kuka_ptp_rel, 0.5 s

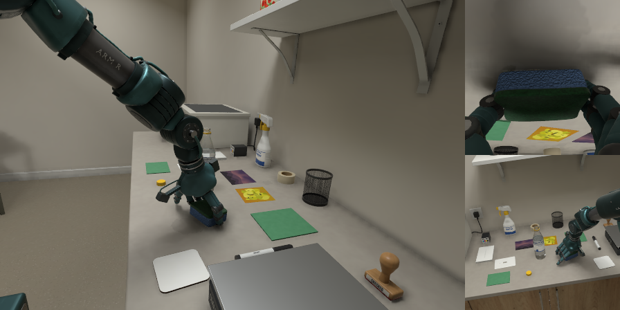R joints -23 25 111 -2 24 -88, 559 241 21, 30 16 -94, -38 93 3, 80, tips 0 -50 144, 35 99 132, 12 48 146, -12 47 147, -35 63 147. Camera 396 -349 368, 34 89 -29, 94 -34 6

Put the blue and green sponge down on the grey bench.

PTP_REL {A1 0.16, A2 0.94, A3 -1.95, A4 -0.14, A5 1.23, A6 -0.04}
GRIP(64.7)
SET_middle({middle_x 0.0, middle_y 1.5, middle_z -0.2})
